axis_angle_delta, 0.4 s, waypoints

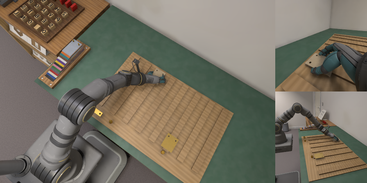R 653 -86 872, 72 2 -69, 13 -99 11, 51, tips 13 6 105, 18 67 106, 3 73 106. Base. Camera 246 -202 1702, 30 17 -94, 57 -82 4

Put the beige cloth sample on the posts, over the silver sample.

position: -0.5 1.3 3.7; gripper: 3.4; thumb: 0.0 0.9 0.0; index: 0.0 -0.1 -0.1; middle: 0.0 -0.6 -0.1
base: 0.0 0.0 0.0
